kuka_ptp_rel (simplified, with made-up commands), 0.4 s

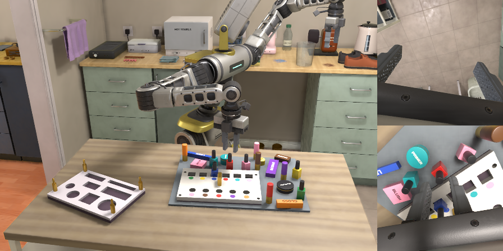R joints 115 89 -107 119 -86 97 -67, 331 -394 98, 0 0 -100, 99 13 0, 29. L joints -11 131 25 84 130 -102 12, 381 398 326, 0 0 -100, 0 100 0, 110. Torso joints 393. Base. Camera 964 -1427 738, -57 71 -42, 79 61 -2

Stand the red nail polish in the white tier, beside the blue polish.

R: PTP_REL {A1 -1.11, A2 0.30, A3 -0.58, A4 0.29, A5 -0.90, A6 -1.43, A7 -0.08}
L: PTP_REL {A1 -0.04, A2 0.05, A3 0.03, A4 -0.02, A5 0.03, A6 0.00, A7 0.02}
